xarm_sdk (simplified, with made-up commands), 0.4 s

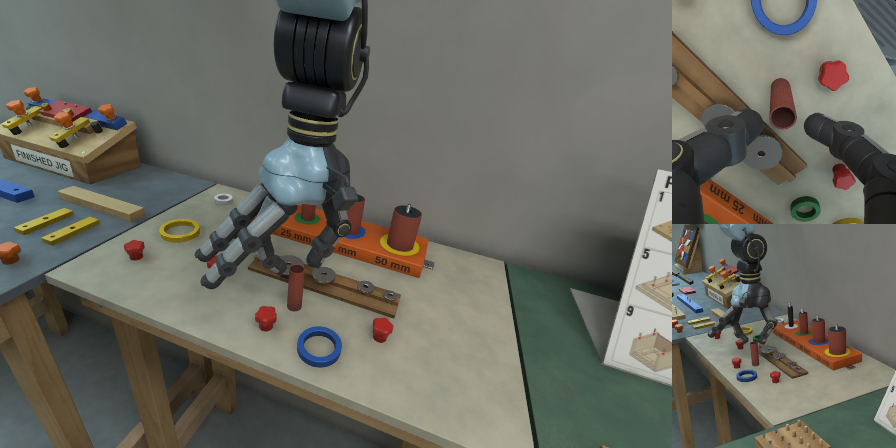R 448 -310 94, -3 3 -100, -55 83 4, 32, tips 0 -29 176, 30 125 157, 0 27 178, -30 123 159. Camera 49 -370 384, 87 2 -49, 9 -99 12
arm.set_servo_cartesian([447.5, -309.6, 94.3, 177.5, -0.3, -146.7])
arm.set_gripper_position(180)
arm.move_thumb(0.0, -29.1, 175.5)
arm.move_index(30.3, 124.8, 156.7)
arm.move_middle(0.0, 26.5, 177.8)
arm.move_ring(-30.3, 122.6, 158.9)

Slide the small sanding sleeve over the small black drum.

arm.set_servo_cartesian([446.7, -310.0, 78.2, 177.7, -0.2, -146.7])
arm.set_gripper_position(178)
arm.move_thumb(0.0, -28.1, 175.6)
arm.move_index(30.3, 124.7, 156.8)
arm.move_middle(0.0, 26.2, 178.7)
arm.move_ring(-30.3, 125.0, 157.2)
